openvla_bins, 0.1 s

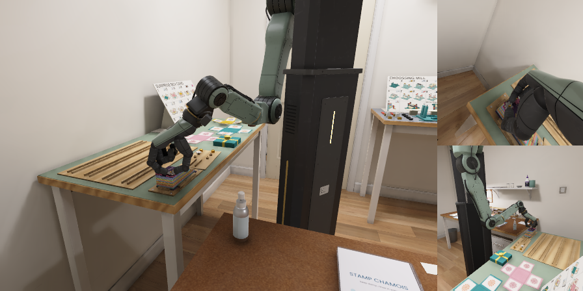R -140 82 723, 1 96 29, -100 1 1, 7, tips 22 36 129, 24 70 131, 8 54 76, -14 52 68. Base. Camera 342, -1 -95 -30

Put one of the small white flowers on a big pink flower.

128 128 128 128 128 128 20 129 126 128 128 128 128 128 128 128 128 128 128 128 128 128
